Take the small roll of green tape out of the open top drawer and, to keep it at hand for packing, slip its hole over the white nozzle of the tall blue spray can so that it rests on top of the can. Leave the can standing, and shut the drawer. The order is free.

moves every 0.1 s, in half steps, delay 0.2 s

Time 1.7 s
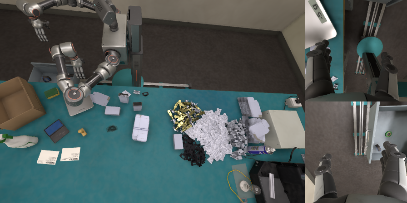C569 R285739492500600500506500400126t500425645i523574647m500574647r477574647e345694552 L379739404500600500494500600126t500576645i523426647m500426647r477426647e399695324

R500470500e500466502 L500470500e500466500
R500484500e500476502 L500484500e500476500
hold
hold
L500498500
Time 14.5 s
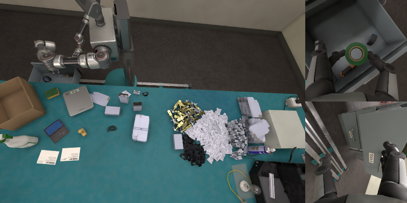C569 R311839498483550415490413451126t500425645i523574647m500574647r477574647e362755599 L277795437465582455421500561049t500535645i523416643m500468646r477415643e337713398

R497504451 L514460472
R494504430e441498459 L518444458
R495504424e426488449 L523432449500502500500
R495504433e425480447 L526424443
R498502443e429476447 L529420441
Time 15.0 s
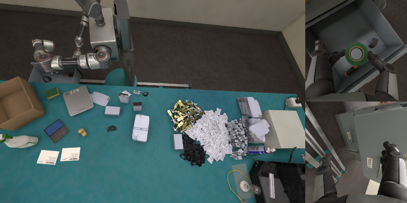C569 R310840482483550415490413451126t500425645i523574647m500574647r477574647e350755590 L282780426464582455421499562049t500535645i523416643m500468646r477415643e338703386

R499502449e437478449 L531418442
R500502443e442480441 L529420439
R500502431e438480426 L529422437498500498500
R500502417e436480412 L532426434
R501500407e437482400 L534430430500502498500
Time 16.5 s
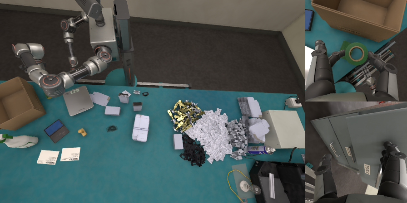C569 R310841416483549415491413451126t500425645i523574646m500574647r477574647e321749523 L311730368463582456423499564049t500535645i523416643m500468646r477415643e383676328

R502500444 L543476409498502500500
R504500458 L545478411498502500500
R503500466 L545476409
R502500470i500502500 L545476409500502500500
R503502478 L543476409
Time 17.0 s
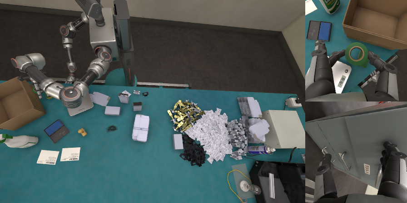C569 R310840402483550415491413451126t500425645i523573646m500574647r477574647e323749509 L323723343462582457425500566049t500535645i523416643m500468646r477415643e409683315

Ri500500501 L543476409
R503500510i500498501 L545476411498502500500
R506500527 L545476411
R511500552i500499500 L545476409
R518502575e483502576 L545476409500500500500
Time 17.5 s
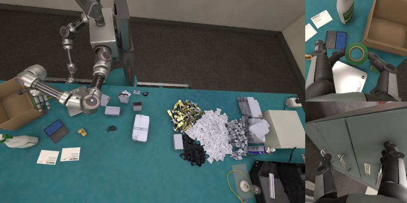C569 R311840402483550415491413451126t500425645i523574647m500574647r477574647e323748509 L335717318461582458427500568049t500535645i523416643m500468646r477415643e430694311

R527502593e485504593 L545476411500502500500
R534500600498502498500 L545476411498502500500
R542498599498504500500 L545476411
R551500596500504500500 L545476411498502500500
R560502591500504500500 L542478415
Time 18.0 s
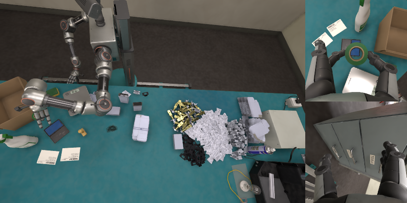C569 R320840429481550416489413451126t500425645i523574647m500574647r477574647e320748532 L349710290460582459428500569049t500535645i523416643m500468646r477415643e443702311

R566502586500506500500 L538480421
R571502583500508500500 L529482437
R576500577498508500500 L522488457500500500500
R580500576498508500500 L512494475
R582502574500508500500 L503498490498500500500
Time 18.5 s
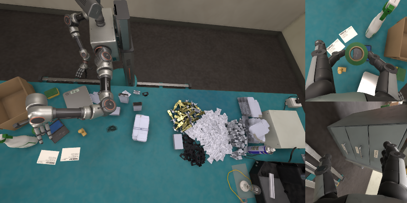C569 R340840452475550417486413452126t500425645i523574647m500574647r477574647e324751553 L357705273460582460429499570049t500535645i523416643m500468646r477415643e447704312

R580502574500508500500e548530572
R580500574500508500500e566534586
R579500572498508500500e571530585
R572500565498508500500e576526579
R557502551500506500500e562518561
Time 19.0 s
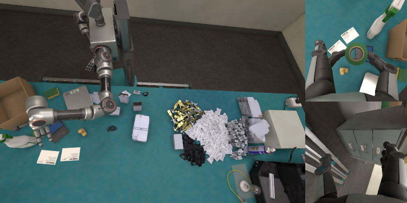C569 R360840471469550419482413453126t500425645i523574647m500574647r477574647e339759574 L357705272460582459429500570049t500535645i523416643m500468646r477415643e447704312

R539502538500504500500
R523500521
hold
hold
hold
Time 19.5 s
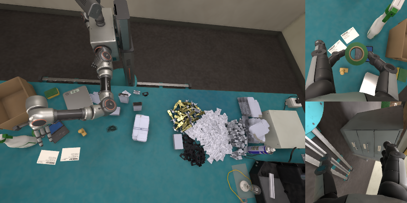C569 R369840479467550420481413454126t500425645i523574647m500574647r477574647e349761583 L357705272460582459429500570049t500535645i523416643m500468646r477415643e447704312

hold
R500500500
B497501502
B493501504
B488502507
Lt500483497m500525493 B483504510
B478505512
B474506515
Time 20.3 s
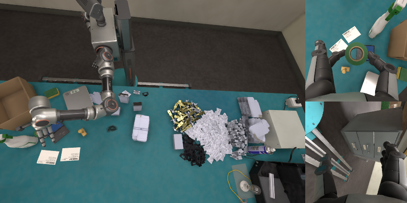C569 R374840478468550419482413454126t500425645i523574647m500574647r477574647e352761581 L366705271461582458427500569049t500535645i523416643m500468646r477415643e455704312

B470507518
B466508520
B461510522
B457512525
B454514527
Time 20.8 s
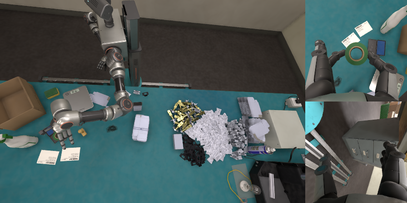C569 R389840474473550418484413452126t500425645i523574647m500574647r477574647e362761575 L394705267463582456423500564049t500536645i523416643m500468646r477415643e485704314

B451516529
B448518530
B445520532
B442522534
B440525535
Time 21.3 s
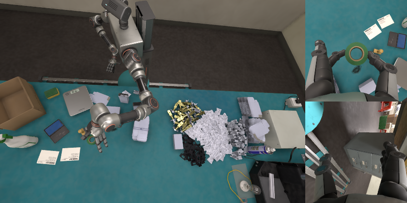C569 R418840467482550415490413451126t500425645i523574647m500574647r477574647e380761564 L445705262468582452417500556049t500536645i523416643m500468646r477415643e532704318

B439529536
B438531537
B437532538
B438535539
B438538539
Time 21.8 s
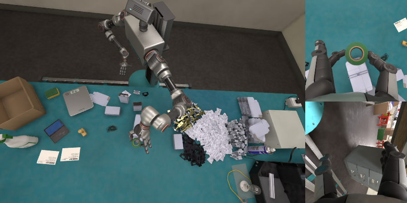C569 R460840458496550414497413450126t500425645i523574647m500574647r477574647e406761549 L519705259476582448409500542049t500535645i523416643m500468646r477415643e590704327

L500502498 B438540539
B440542539
B442543539
B444544538
B446545538
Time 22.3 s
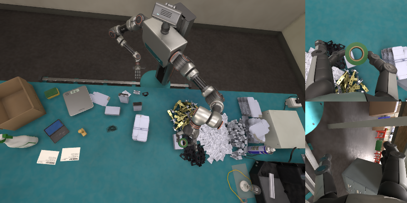C569 R500840449507550414504413450126t500425645i523574647m500574647r477574647e436761530 L585705261483582445404500529049t500535645i523416643m500468646r477415643e652704339

B448545537
B452545536
B455545535
B458544534
B461543532
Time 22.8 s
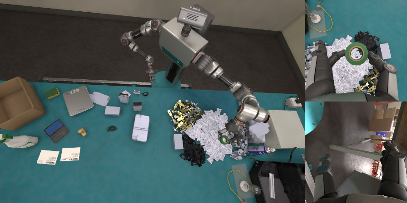C569 R541840441520550416511413451126t500425645i523574647m500574647r477574647e467761512 L653705267491582443401500515049t500535645i523416643m500468646r477415643e708704353

B464542530
B468540529
B471537527
B475534525
B478532522
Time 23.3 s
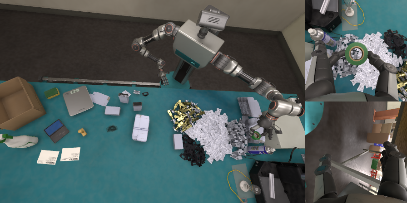C569 R576840435530550419517413453126t500425645i523574647m500574647r477574647e493761496 L708705275498582443400500503049t500535645i523416643m500468646r477415643e750704366

B480528520
B483525517
B487522515
B489518512
B492512510
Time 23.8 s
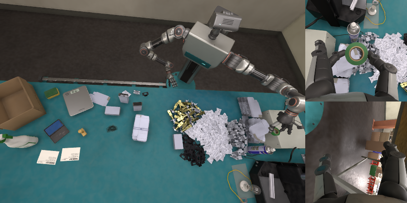C569 R599840431536550421521413455126t500425645i523574647m500574647r477574647e510761486 L742705282502582443400500496049t500535645i523416643m500468646r477415642e776704375

B497505507
B500500504
R498502500
hold
hold
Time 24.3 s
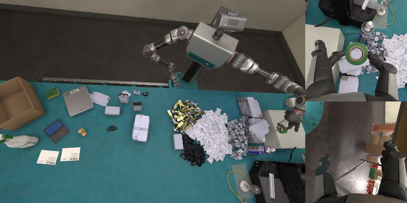C569 R605840430538550422522413455126t500425645i523574647m500574647r477574647e513761483 L752705285504582443400500493049t500535645i523416643m500468646r477415642e782704378

hold
hold
L498500498
L494502485
L488504468
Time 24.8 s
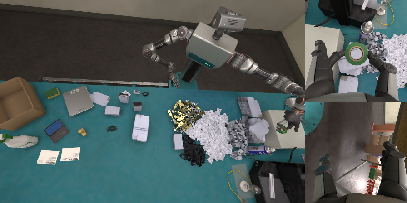C569 R605840430538550422522413455126t500425645i523574647m500574647r477574647e513761483 L752705284504582443400500493049t500535645i523416643m500468646r477415642e782704378

L480506445
L474508428
L470512415
L468514411
L473516417
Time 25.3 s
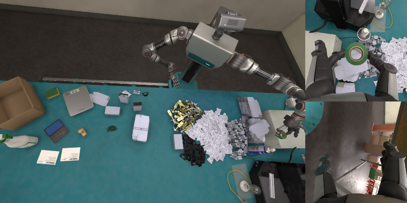C569 R605840430538550422522413455126t500425645i523574647m500574647r477574647e513761483 L746707268504582443400500493049t500535645i523416643m500468646r477415642e775697368

L480518430
L489518448
L497516465
L500510484
hold
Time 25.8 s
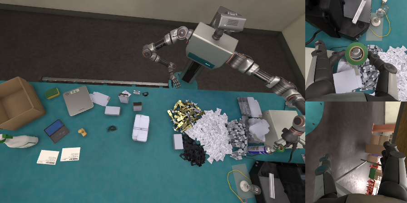C569 R605840430538550422522413455126t500425645i523574647m500574647r477574647e513761483 L742712251504582444400500493049t500535645i523416643m500468646r477415642e765692358

hold
L502514500
L504528501
L504534501
L502532500
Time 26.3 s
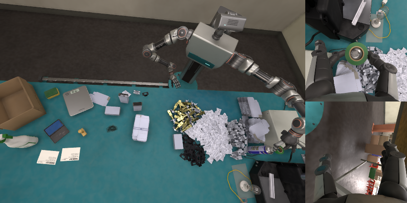C569 R605840430538550422522413455126t500425645i523574647m500574647r477574647e513761483 L742715251504582443400500493049t500535645i523416643m500468646r477415642e765693358

L500526500
L500518500
L500516502
L500514502
L500508500
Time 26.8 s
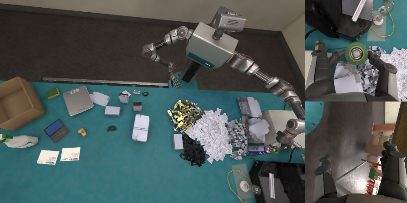C569 R605840430538550422522413455126t500425645i523574647m500574647r477574647e513761483 L742721251504582443400500493049t500535645i523416643m500468646r477415642e767696360

hold
hold
L502502500t500487498i500496498m500519495r500497498
L502504500t500496500i500499499m500507499r500499499
Lt500501500i500501500m500499500r500499500
Lt500501500i500501501m500499500
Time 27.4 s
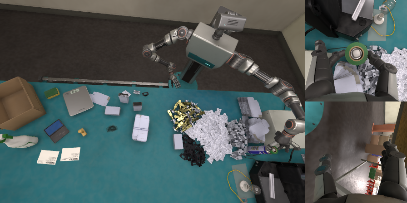C569 R605840430538550422522413455126t500425645i523574647m500574647r477574647e513761483 L742723251504582443400500493050t500536645i523414642m500468646r477415643e767696360

L500500500t500502500i500503502m500498500r500498499
Lt500502500m500498500
Lt500506500i500494496m500494500r500494496
L500494500t500511500i500487491m500488500r500489492
L499482504t500515500i500488492m500484500r500491493
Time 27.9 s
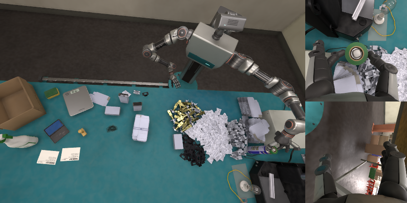C569 R605840430538550422522413455126t500425645i523574647m500574647r477574647e513761483 L742724251504582443400500493055t500538645i523417644m500465646r477414642e767696360

L499470510t500518500i500491493m500482500r500493495e501484504
L499460520t500517500i500492493m500481500r500489491e507486509
L499456538t500521500i500495496m500481500r500490492
L500464559t500520500i500491492m500481500r500493494
L500470573t500515499i500492493
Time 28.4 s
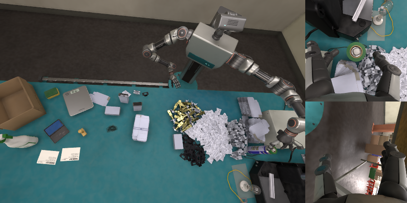C569 R605840430538550422522413455126t500425645i523574647m500574647r477574647e513761483 L742716254504582443400500493098t500558646i523405636m500442647r477404635e769694362

L499478579i500496496r500497497
L497484574i500496497
L499486564
L499490550
L499494534i500499499
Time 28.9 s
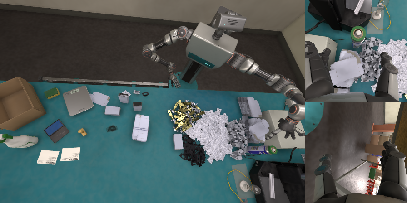C569 R605840430538550422522413455126t500425645i523574647m500574647r477574647e513761483 L742709276504582442400500493126t500575645i523399630m500426647r477398629e778700372

L499496522
hold
hold
hold
L500500500
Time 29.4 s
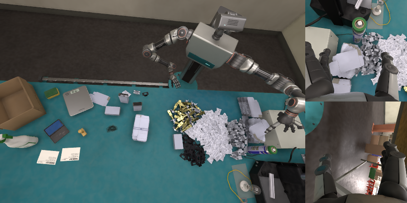C569 R605840430538550422522413455126t500425645i523574647m500574647r477574647e513761483 L742708281504582443400500493126t500576645i523397629m500426647r477397629e779701374

hold
hold
hold
hold
hold
